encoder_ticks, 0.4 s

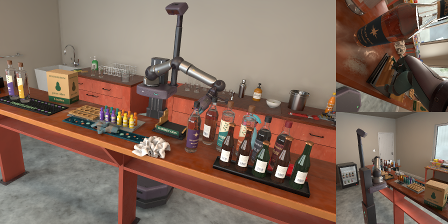R joints -58 67 25 40 -60 96 70, 415 505 126, -13 -49 -86, 99 -9 -10, 31, tips 14 15 124, 15 78 125, 6 45 63, -10 43 56, -22 42 50. Torso joints 858. Base. Camera 1826 819 674, -88 -32 -35, -37 92 9
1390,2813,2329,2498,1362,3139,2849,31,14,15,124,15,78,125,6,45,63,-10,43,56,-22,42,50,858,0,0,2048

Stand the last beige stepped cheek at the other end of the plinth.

1367,2861,2312,2431,1352,3174,2811,17,16,38,120,17,54,120,6,44,64,-10,43,56,-21,41,51,858,0,0,2048
